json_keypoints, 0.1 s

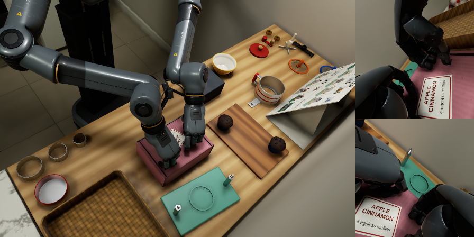R 635 -320 95, -17 7 -98, 97 -13 -18, 26, tips 17 26 124, 25 69 125, 6 69 125, -14 68 121. L 659 -227 76, 7 -7 -100, -73 68 -10, 17, tips 16 -22 108, 26 -67 109, 6 -44 75, -13 -41 67. Base. Camera 819 -636 819, -26 51 -82, 78 62 13
{"right": {"points": [656.4, -328.3, 212.8, 612.8, -316.7, 99.2, 658.1, -322.8, 90.7], "thumb": [16.6, 25.7, 123.5], "index": [25.5, 68.7, 124.9], "middle": [5.6, 68.5, 124.9], "ring": [-14.5, 67.9, 121.2]}, "left": {"points": [650.2, -218.7, 195.6, 645.2, -214.0, 74.4, 671.9, -239.0, 77.9], "thumb": [16.1, -22.3, 108.4], "index": [25.8, -67.2, 108.7], "middle": [5.6, -44.0, 75.1], "ring": [-13.1, -40.5, 66.6]}, "base": [0.0, 0.0, 0.000]}

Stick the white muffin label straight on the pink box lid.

{"right": {"points": [658.5, -331.2, 195.1, 609.4, -317.4, 83.6, 658.4, -324.0, 72.7], "thumb": [16.7, 25.6, 123.6], "index": [26.4, 73.5, 125.8], "middle": [5.6, 72.0, 127.6], "ring": [-14.7, 68.7, 121.1]}, "left": {"points": [651.8, -230.1, 182.5, 651.9, -231.1, 61.9, 668.0, -246.1, 64.1], "thumb": [21.2, -27.6, 109.2], "index": [25.8, -67.1, 108.5], "middle": [5.6, -43.7, 74.4], "ring": [-13.4, -40.0, 66.2]}}
